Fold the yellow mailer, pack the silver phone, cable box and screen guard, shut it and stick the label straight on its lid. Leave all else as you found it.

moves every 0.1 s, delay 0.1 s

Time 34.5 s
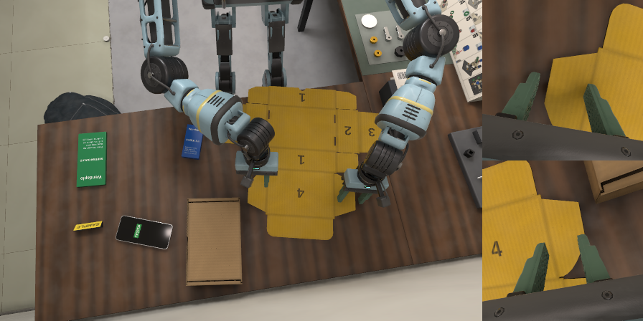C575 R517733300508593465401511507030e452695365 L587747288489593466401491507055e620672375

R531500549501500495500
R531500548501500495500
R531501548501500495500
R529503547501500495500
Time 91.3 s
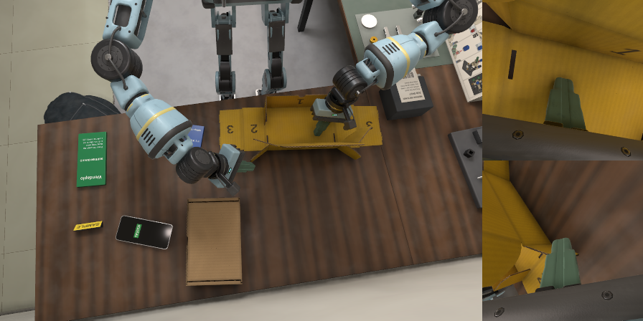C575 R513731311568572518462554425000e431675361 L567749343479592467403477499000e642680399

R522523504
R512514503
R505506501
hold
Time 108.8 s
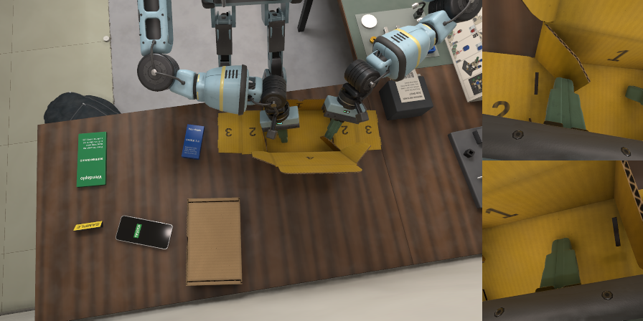C575 R539748337524592469403525497000e450693366 L575741337477583449403481514000e647680408

L530509506
L528500506
L524487510
L520476515
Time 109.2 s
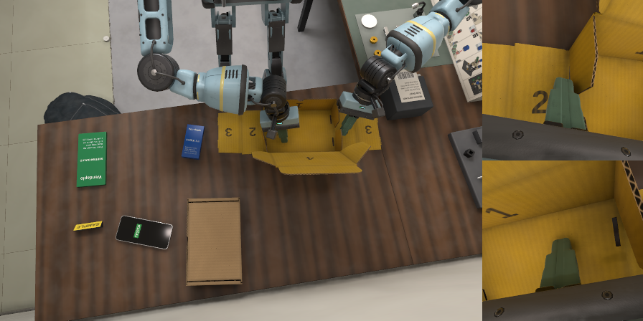C575 R539748337524592469403524497000e450693366 L587742341477583449403481514000e653676417

L517473516
L514476514501499500500
L509484509
L504494504
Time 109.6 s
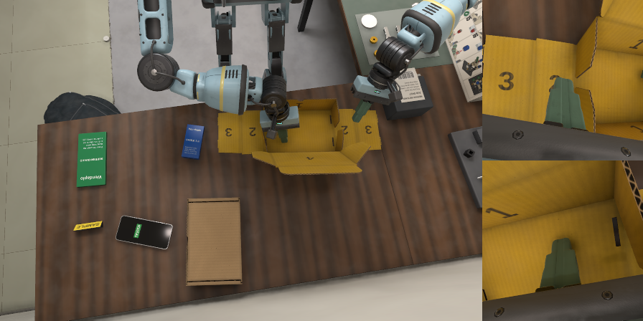C575 R539748337524592469403524497000e450693366 L593731348477583449403481513000e659667426

L501500500
hold
hold
R502513494 L509499493503500499510
R504513488 L518497487505499498500
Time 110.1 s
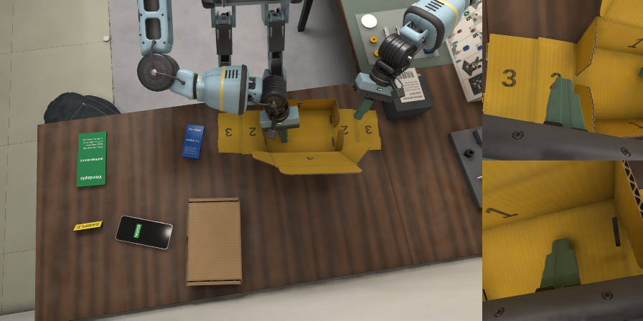C575 R539748337524592469403524497000e450693366 L594730348477584450403481513000e659665428

R505513481 L522497483506499498500
R505513478 L522497482507499498506e498494489
R504513478 L522497482507498497500
R504512478 L522498483507498497506
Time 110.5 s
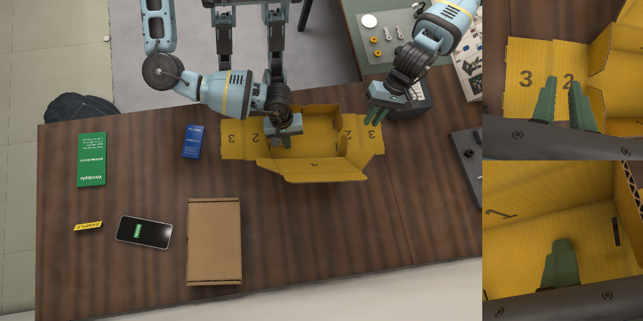C575 R542748331524592471403524497000e453692365 L603728342481589458402483510016e659663425

R503508481 L519501486507498498500
R502501484e506494497 L516502488505498498508
R500482491499501500500e500487493 L512503492504498498500
R499462498499501500510 L510504494503498498508
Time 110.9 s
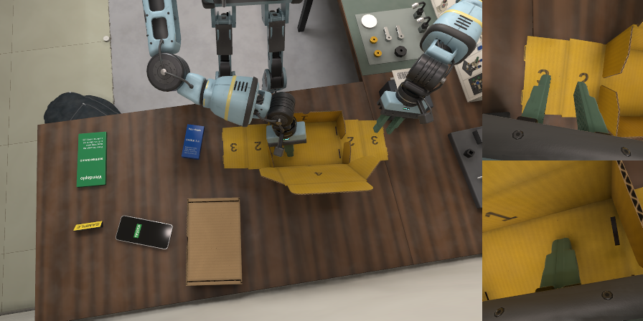C575 R543747324524593471403524497000e457690364 L611728337485593465401486505030e658663421

R492453504500500501507 L509505496503498498500
R483459508501500502513 L508507497503498498509
R469472511503500504500 L507509497502498497500
R456484515504500505511e464489498 L506510498502498497508
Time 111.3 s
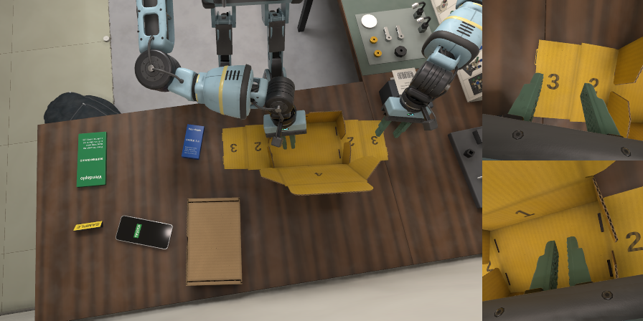C575 R538729327522593471403522498013e452682360 L615731335489594469401489502047e657664418

R448490516505499506500e458490501 L506511498502498498500
R447493516505499506512e458491504 L505511498502498499500
R448500511503499506500 L504512499
R450507505501500506515 L502512500501499499500
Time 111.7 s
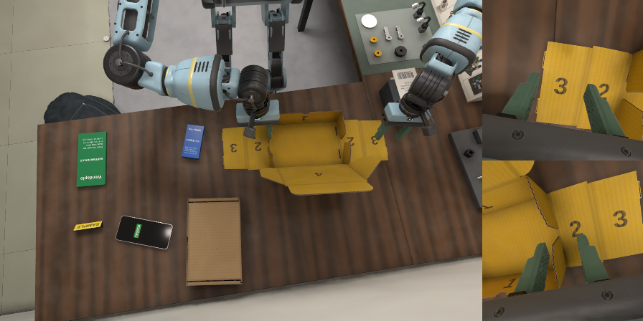C575 R516725333514596477401514498036e435678361 L617735334492596471400491499055e656665416

R452517498499500504500 L501513500
R456526492497500503505 L501514500
R467530491497500502500 L501514500
R481530494498500501500e487508510 L500514499
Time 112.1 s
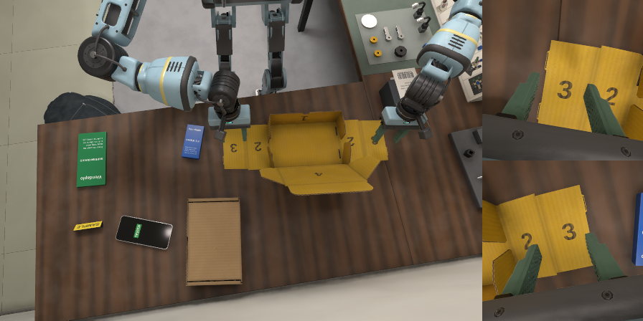C575 R496733332509596474400508498055e419679367 L618741334493596472400492498055e655667415

R492529497e496508506 L500514500
R497526500 L500512500
R500515501 L500506500
hold
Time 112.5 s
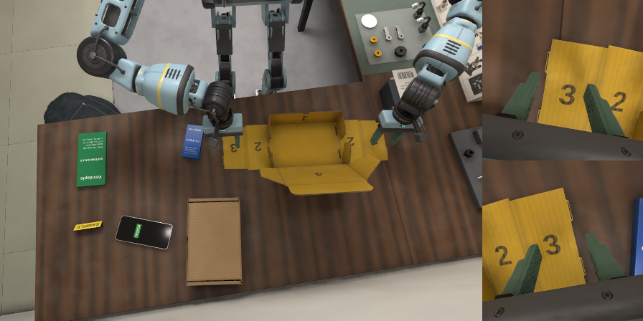C575 R493744331508596473400508497055e416683370 L618746334493596472400492498055e654670414

hold
R500500500
hold
L499500501
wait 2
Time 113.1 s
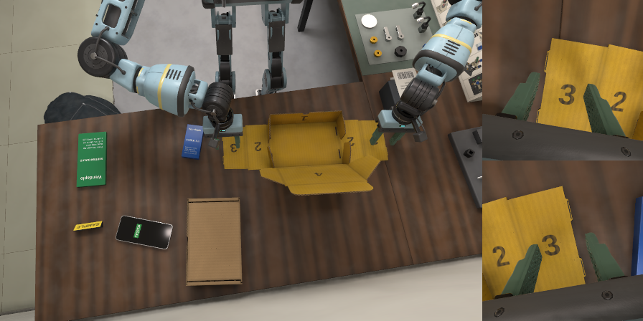C575 R493745331508596473400508498055e416684370 L617746334493596472400492498055e654670414

hold
R500501500 L500501501
R501503498 L501503502500499500500
R502504497500499500500 L501504503
R502505497 L501505503500499500500
R501505498500498500500 L501505502500498500500
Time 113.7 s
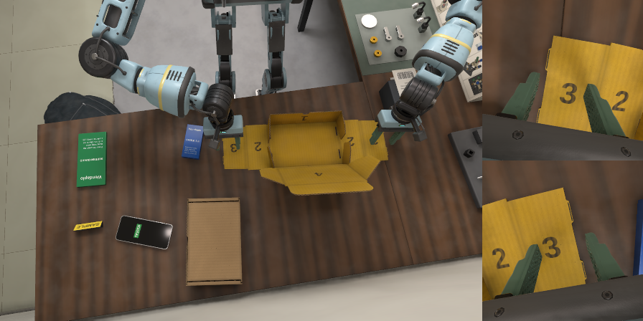C575 R493745330508596473400508497055e417684370 L618747335493596472400492497055e654670415

R501505497 L502505502
R501504497 L501505502500499500500
R502505498500499500500 L501505502
R501505499 L500505501
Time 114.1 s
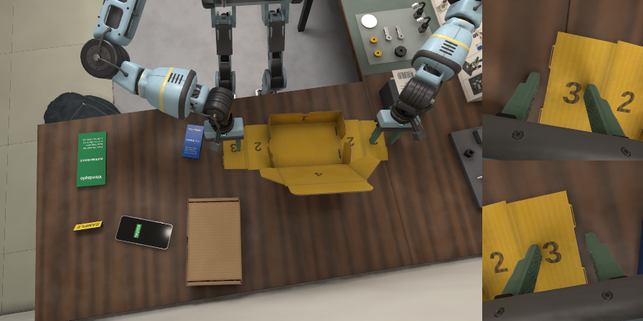C575 R494747329509596473400508495055e418685370 L618749336494596472400492495055e654670415

R500506500 L500506500
R500500500 L500500500
hold
hold
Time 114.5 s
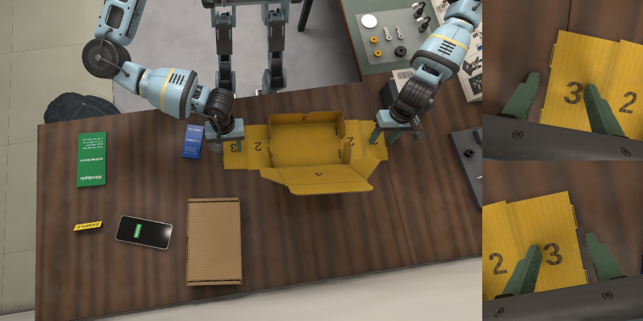C575 R494748329509596473400508494055e418685370 L618749336494596472400493495055e654671415

hold
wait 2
R499500500
R499502500499500500500
R499504500
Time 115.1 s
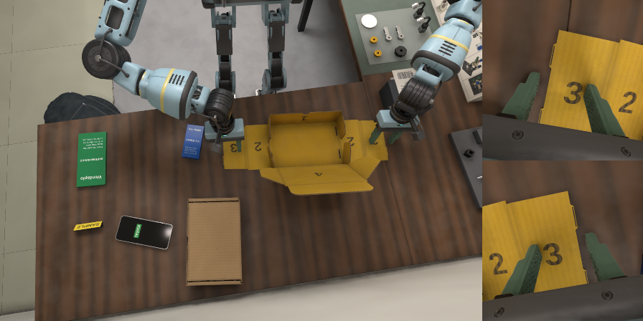C575 R494748329509596473400508494055e418685370 L618749336494596472400492495055e654671416

R500500500500500500500
hold
hold
hold
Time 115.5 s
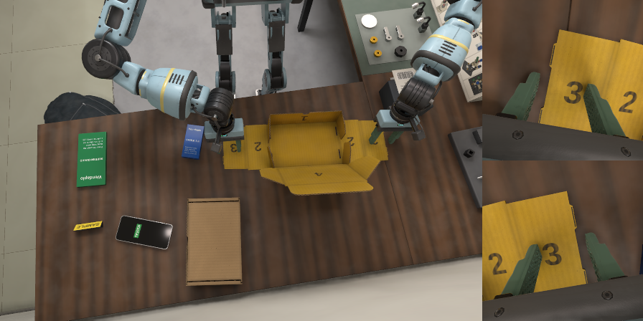C575 R494748329509596473400508494055e418685370 L618749336494596472400492495055e654671416

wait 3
R502500500 L498500500
R504500500 L496500500
R505500500 L495500500
R505500500 L495500500
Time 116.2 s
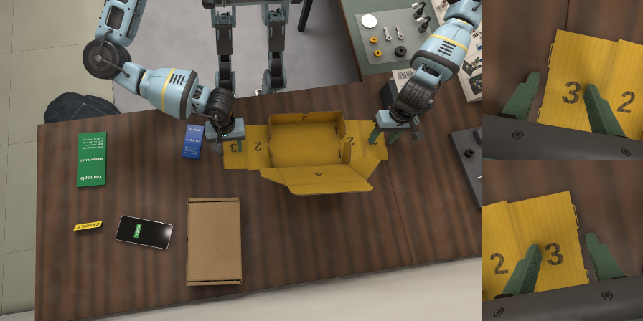C575 R495748329509596473400508494055e419686370 L617749336494596472400492495055e654671415

R505500501 L494500500
R505500501 L494500499
R505500500 L495500499
R507500500 L494500499
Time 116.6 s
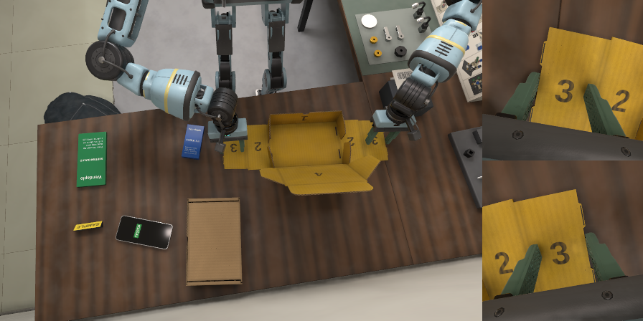C575 R496748329509596473400507495055e420686370 L615749336494596472400492495055e654671414

R500500500 L500500500
hold
hold
hold
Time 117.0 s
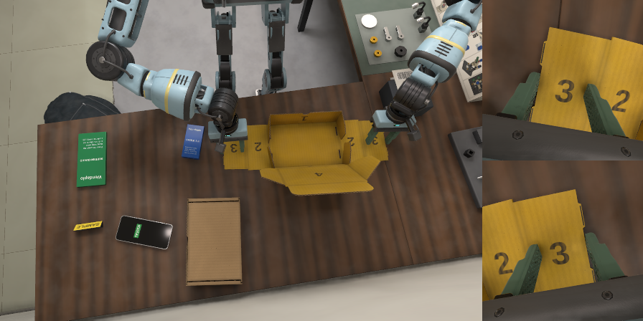C575 R496748329508596473400507494055e420686370 L616749336494596472400493495055e654672415

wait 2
L499501499501499500500
R501501499 L499501498
R502501499 L498501498500500501500
R503500499500500499500 L497500498
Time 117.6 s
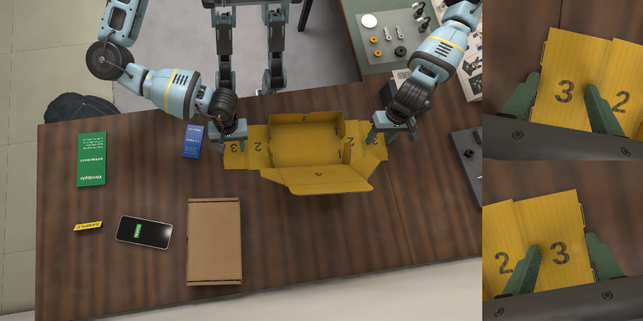C575 R497748329509596473400508494055e420686370 L616749336495596473400493494055e653672414

R504499499 L496499498
R505497499 L495498499
R505494500 L494494500
R505491501 L494491500
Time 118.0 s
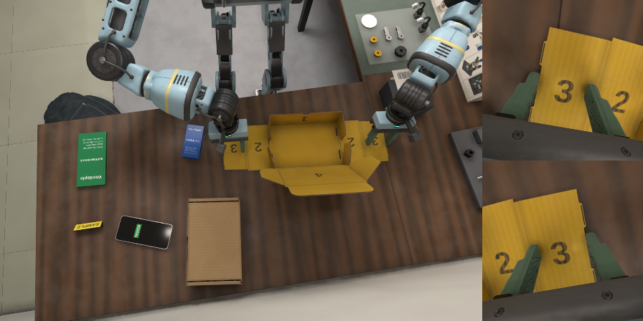C575 R497748328508596473400507495056e421686369 L615749335495596473400493494056e653672414

R506488501 L493488499
R508485500 L491486499
R511483500 L488483499
R514481501 L485482499
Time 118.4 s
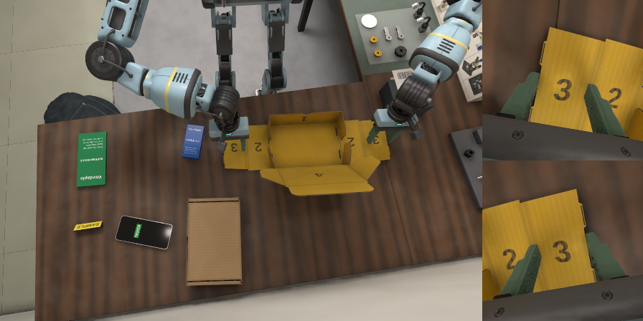C575 R497743328508596473400507495056e421684368 L615744335495596472400494494056e654670414

R517483501 L483484499
R517487502 L483488499
hold
R504504501 L496504499
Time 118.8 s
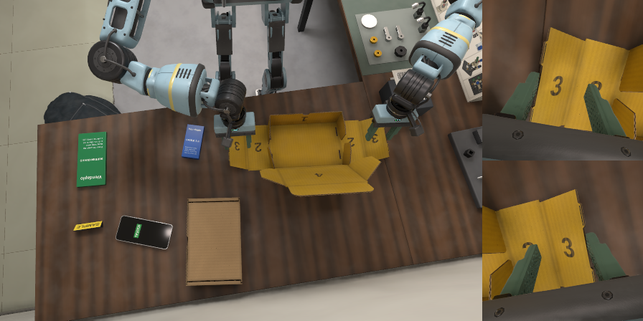C575 R502736328508596472400506495056e424682366 L610737335496596472400494494056e654669413

R497512500 L503512500
R492518500 L507518500
R492518500 L507519500
R494515500e492503505 L506515500
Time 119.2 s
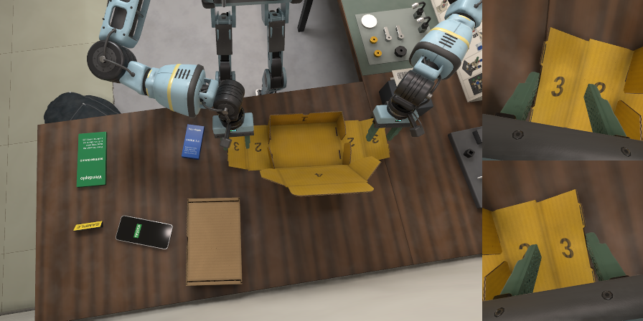C575 R499739328508596472400506495056e422683367 L613740335496596472400494494056e654669414

R493508500 L506508500
R491501500500500499492 L509502500500500501492
R487491499500500499500 L513490501500500501500
R486483498500500497480 L514483501500500502480
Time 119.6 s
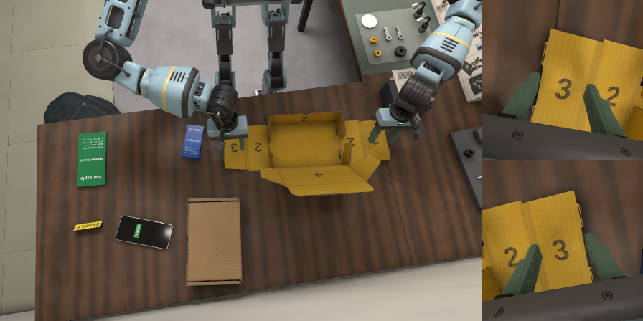C575 R496743328509596473400508494048e419684369 L616744335494596472400492494048e654670415

R485486498501500496500 L515485500500500504500
R484494498501500495467 L516494500501500505467
R484499498501500494500 L516499499501500506500
R484502498501500494500 L516502500500500507500
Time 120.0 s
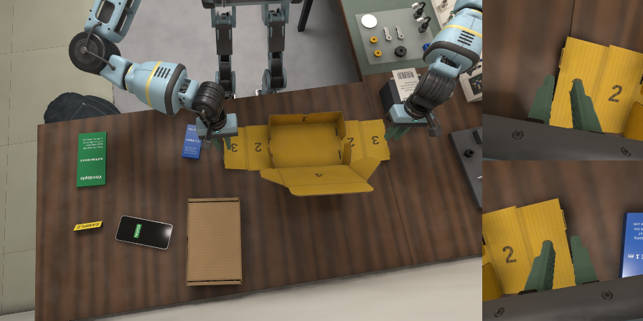C575 R490737328514595473401513494014e411681372 L622738335489596473401487494014e656667419

R487508498501500493500 L514508500500500507500
R490515499501500492500 L510515500500500508500
R494522499501500491500 L505522500500500509500e499504500
R498523499500500492500 L502523500499499508500
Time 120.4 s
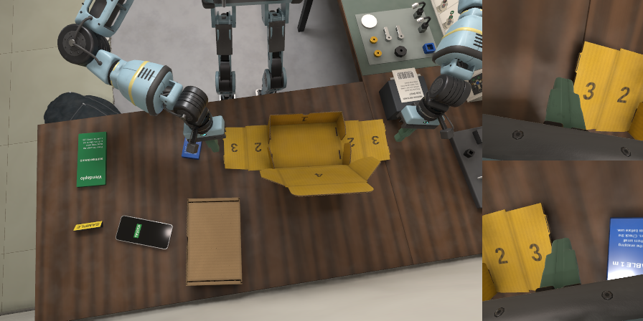C575 R484741327525594475403524494000e404682378 L628742335478594473403476494000e657667421

R499515500e497504505 L500515499
R500505500500500499500 L500505500500500501500
hold
hold
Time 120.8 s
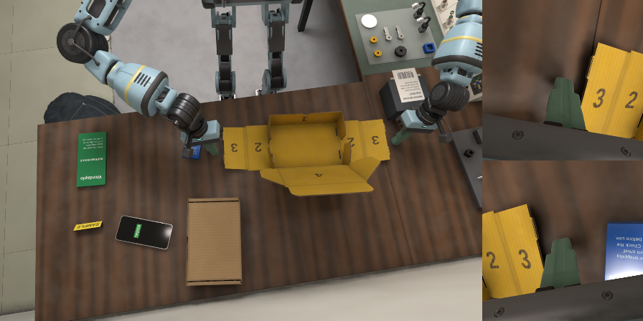C575 R483747327531592475405531495000e402684381 L629748335472592473405469494000e656669420

R508501500500500499500e507496499 L492501499e496497496
R515500500 L485501498500500501500e495498494
R515497500500500498500 L485498498500500502500
R511497502501500497500 L488498501501500503500
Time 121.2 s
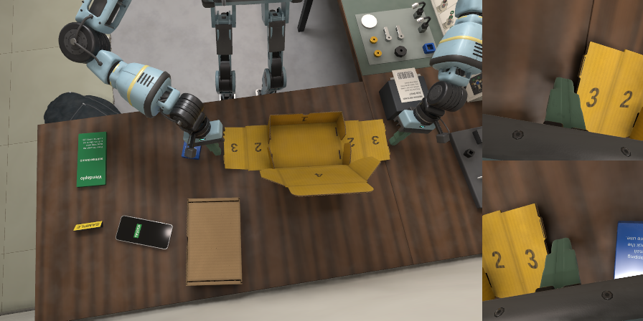C575 R487746326532591475405532494000e405683380 L626747334471592472405468494000e655668419

R510487499499501495500 L490487499498500504500
R511485499498501494500 L488485498497500505500
R515487498496501494500 L486488495495498506500
R519490495494502493500 L482491492493497507500
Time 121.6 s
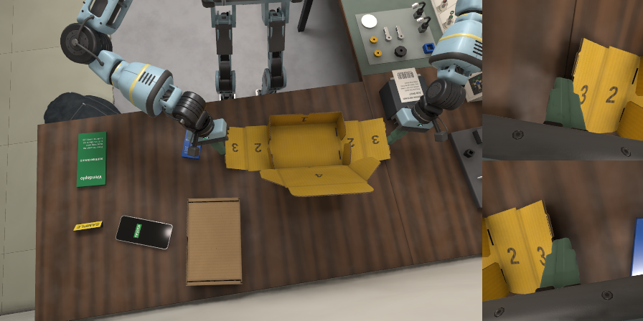C575 R490743327537589474407537495000e405683380 L622744334467590471407464494000e656667420

R522494496490504493500 L479494493490496506500
R524495499488506494514 L476495495488495505514
R522490501489505495500 L478491498489495504500
R519486502492504497529 L482486500491496503528
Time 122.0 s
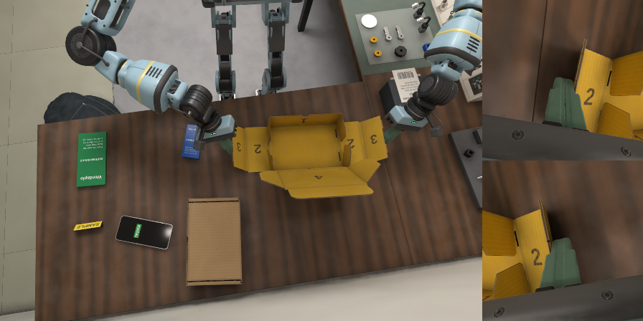C575 R499740325543581461411545495005e407688381 L614741332462582457411456494006e657668423

R518484502495502497500 L482484500494498502500
R514485502497501499527 L486485500498499501527
R514486501 L486486499
R516489501e511498490 L484489499
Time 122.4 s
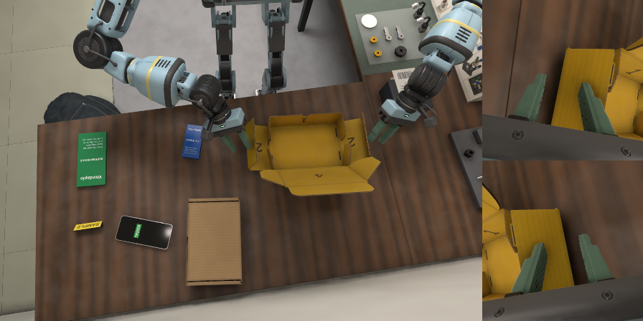C575 R505734326543576452412547495047e410690381 L607735332462577448412453494048e658666425

R521490501e516499488 L479491499
R526492502e521502488 L474492499
R529495502500500499500 L471495498499500501500
R530498502501500498500 L470498498500500502500e494506487
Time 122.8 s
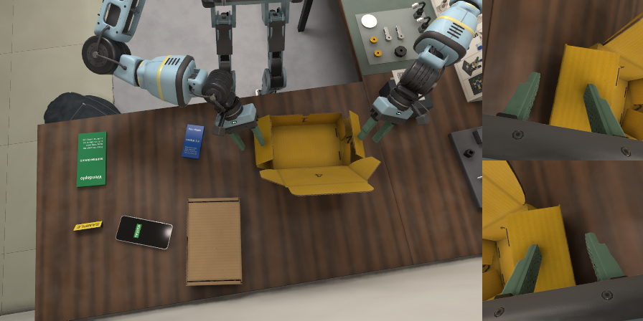C575 R514729326543576452412547495055e417690376 L598730331462577448412453494054e657667423

R529499502501500496500 L471499499500500504500
R526500501500500495497 L474500499500500505497
R521505501500500495500 L479505499500500505500
R516507501500500497500 L484507499
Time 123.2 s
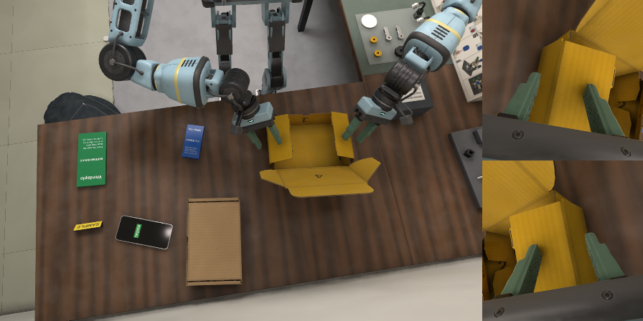C575 R526728327547574452415552495055e426694374 L586730331458574448415448494051e654670418

R508505501 L492505499500500501500
R503502501 L496502500500501501500
hold
hold
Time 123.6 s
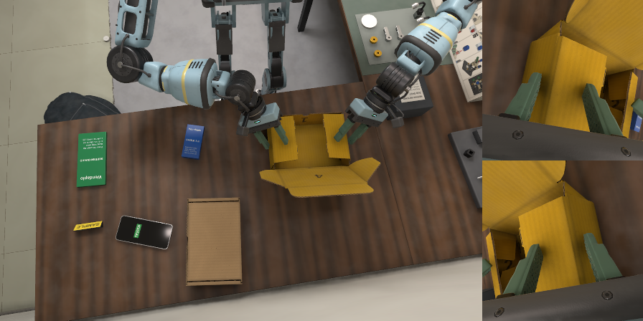C575 R531730327549573452416554496052e429696374 L581731330456573448416445495051e653673416

hold
hold
R500503500499500505496 L500504500500500494496
R501506500498500511500 L499506501500499488500
R501508500498500515500e519492488 L498507501499499485500
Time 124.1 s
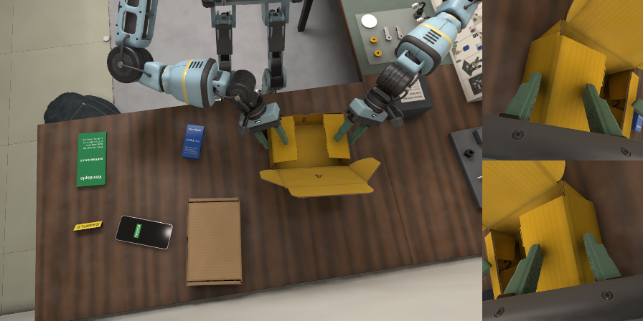C575 R531730327548573452415552495048e430696374 L581732330458574448415448495049e653673416

R501509501498500516500e521491487 L497508501499500484500
R500509501497501516500 L498509501499499483500
R500512501497501517491 L499512501499499483491
R499517501497501516500 L500516501499499485500
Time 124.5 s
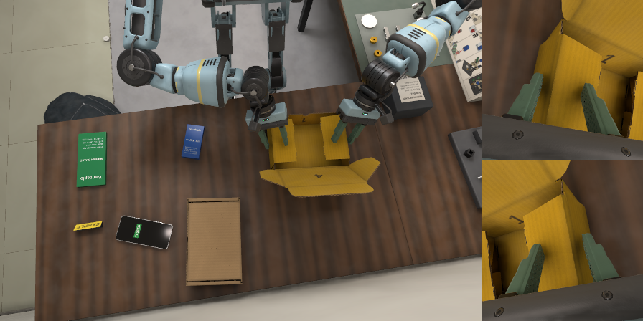C575 R531732327530579447405532494048e438692369 L581733330477580445405469495047e650676411

R497521501497500515500 L501519501499499486500e491509489
R497522501500500511500 L501521501
L501521501503500495500
hold
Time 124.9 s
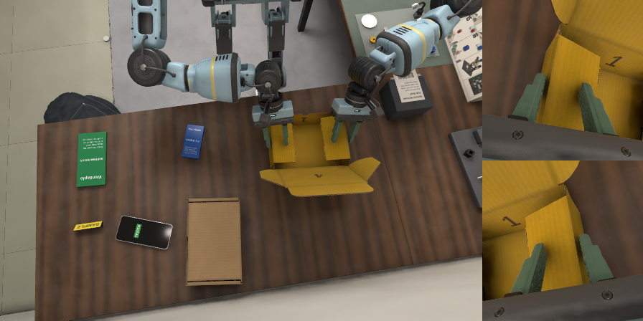C575 R531732328518578441402517493041e445691367 L581733330490579440402483494041e647677408

hold
R497523500
hold
hold
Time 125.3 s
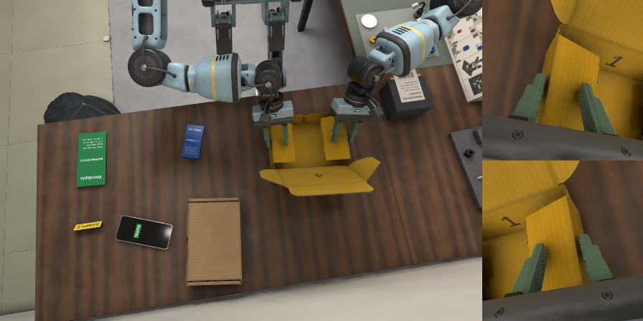C575 R531732328518578440402517493041e445691367 L581733330491579439401484494041e647678408

hold
hold
hold
R497519501506500499503 L501517501506501504500
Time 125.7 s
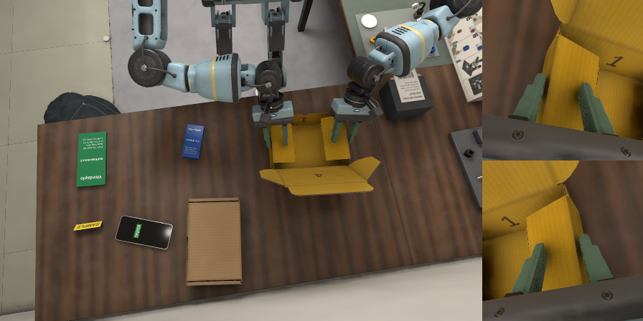C575 R531732328518578441402517493040e445691367 L581733330491579439401485495041e647678408

R498515501507499493505 L501514501506501510505
R499511501507498489500 L501509502506501513500
R500506501507498487506e481504507 L501503501505501515505
R501501502507498486500e480502507 L502498501504502516500
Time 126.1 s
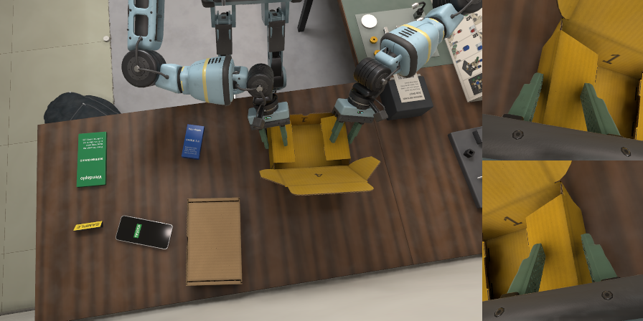C575 R530733327528579445405530494046e439694369 L581734331479580443404472495047e649677411

R500495501505499486503 L502493500503501516504
R496492500504499487500 L504490500502501513500
R492491499503499490500 L508490500501501510500
R484493499 L517493500
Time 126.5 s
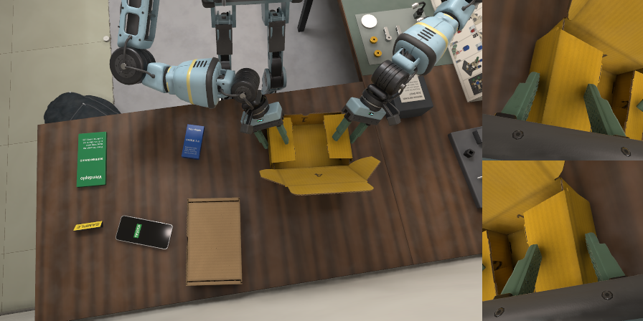C575 R530731328546575452413549495055e430695373 L582732331461575447413451495055e653673416

R476497499500500501500 L525497501501500499500
R469501498500500504500e476490504 L531501502501500496500
R467503497500500504500e475489505 L533504502500500496500
R467504497500500504500e475491508 L533505501500499497500
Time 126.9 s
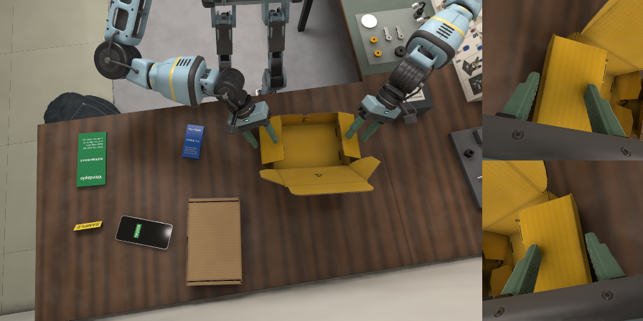C575 R520729328547575453414551495055e421692375 L592729332459575448414449495056e656668421

R468504498500500503500e477492510 L532504501500499497500
R471505498e478493510 L530505502
R474505498e480493510 L527505502
R476505498 L524505501
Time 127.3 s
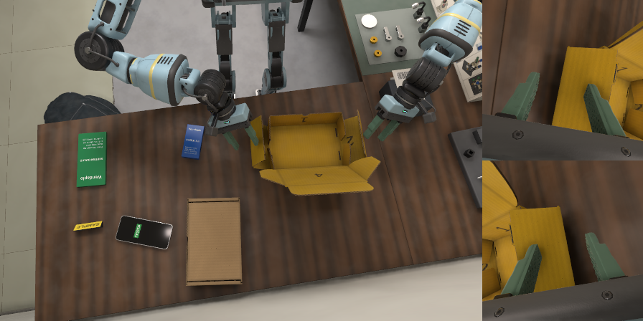C575 R507730327544576453412548494055e410688379 L605731333462576448412453495055e659664426

R479503498 L521503501
R487503500 L513503501
hold
hold
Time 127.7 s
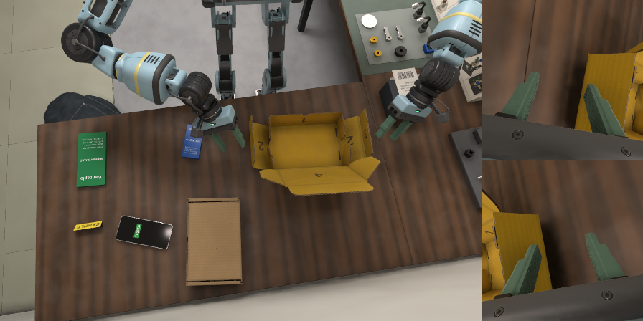C575 R498731326544576453412548494055e403686383 L614732333462576448412453495055e659663429

hold
hold
hold
L499501500
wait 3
R500490500
